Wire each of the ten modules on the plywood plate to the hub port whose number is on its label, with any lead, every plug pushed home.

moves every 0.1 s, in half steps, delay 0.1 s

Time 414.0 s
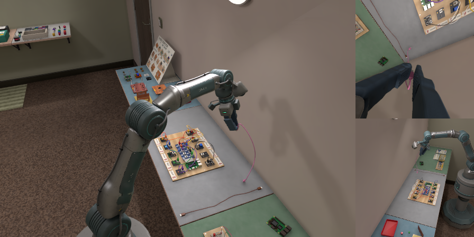C536 R555688489531595497535492593009e466627426

R406534559499476496500
R409540556501476496500
R412548555501474498500
R413554551501472498500
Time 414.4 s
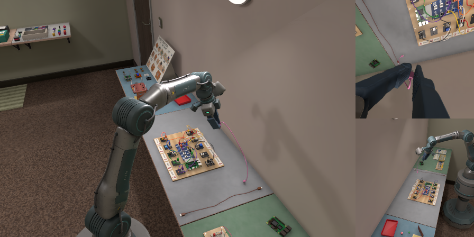C536 R537695501534594501520492598009e456624426

R418562550499472497500
R421566547501472496500
R428574545501470496500
R432580540501468496500
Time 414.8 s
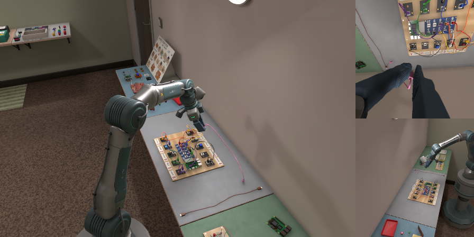C536 R520707512536593507501492600009e450623427

R437586538499468497500
R442590535499468497500
R449594531499466496500
R454596529501464496500
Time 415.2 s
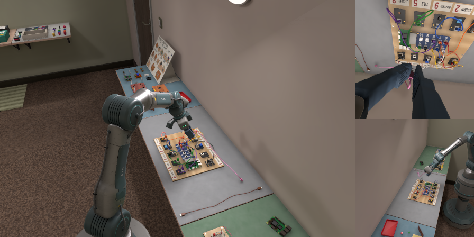C536 R507724520536592514479493597009e448625432

R461592523501466496500
R471586518501470496500
R478572514501474496500
R484558509501478498500
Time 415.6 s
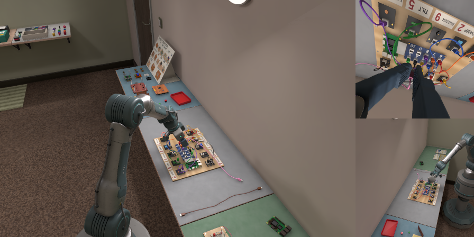C536 R499743525535591522457495590009e448628439

R490538505501484498500
R495526503500490500500
R498512499500494500500
hold
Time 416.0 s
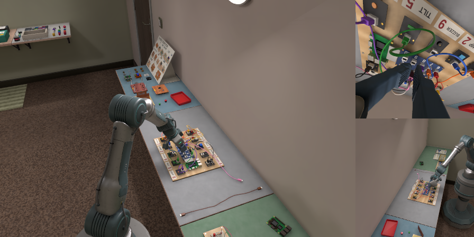C536 R497753527533590526446495584009e450631444

hold
hold
hold
hold
